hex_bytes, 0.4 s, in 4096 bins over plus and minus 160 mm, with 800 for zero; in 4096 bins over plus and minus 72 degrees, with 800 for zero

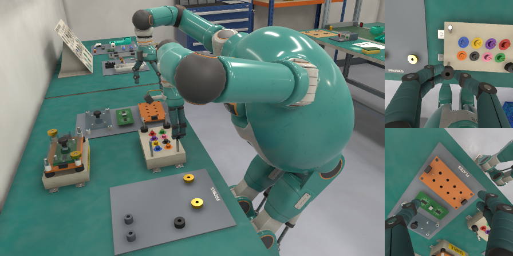R -185 407 1177, 0 100 0, 87 0 -50, 110, tips 0 -64 146, 12 63 147, -12 63 147. L -68 443 826, 1 100 -3, -27 3 96, 16, tips 0 17 145, 12 -16 146, -12 -17 146. Base. Camera 1347, -2 46 89, 100 5 0

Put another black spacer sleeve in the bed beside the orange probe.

80080080080080080021480080080080080080080080080080380A9748127F7801FD6800800800800800800800800800800800800
